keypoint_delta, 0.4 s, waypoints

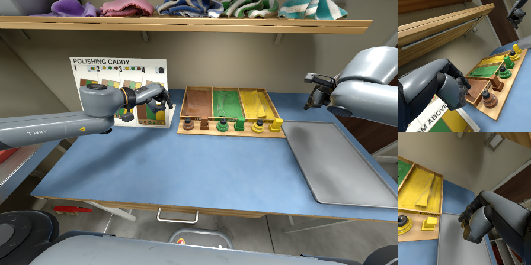R 405 306 393, 5 100 8, 52 -10 85, 0, tips 23 43 81, 23 47 124, 6 44 75, -13 40 67. L -117 319 418, 42 86 31, -55 50 -67, 0, tips 23 -44 81, 24 -47 123, 6 -44 75, -13 -40 67. Base. Head 5 49. Camera 1298, 0 75 66, 100 0 0

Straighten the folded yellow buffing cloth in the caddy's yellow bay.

R500500500t500501500i500501499m500501500r500500501 L500500500500500500500500500t501500500i500501501m500500500r500500500 B488500500
